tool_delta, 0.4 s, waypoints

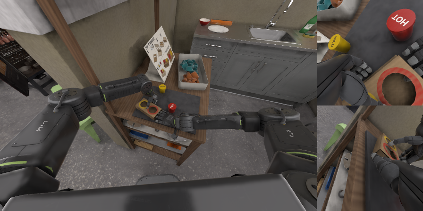R 44 599 305, -4 99 10, -73 -10 68, 25, tips 47 87 63, 23 120 82, 4 129 86, -15 121 82, -34 105 70. L -46 552 425, -20 94 -27, -55 -34 -76, 66, tips 13 1 104, 18 -78 105, 4 -78 106, -11 -77 102, -23 -79 90. Base. Head -4 53. Camera 595, 0 80 60, 100 0 0

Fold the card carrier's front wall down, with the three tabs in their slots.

R496481488505499501482i500500500m501483514r500500500l500500500 L499499504501500500485t498495500i500500500m500500500r500500500l500500500 B500500500 E501500
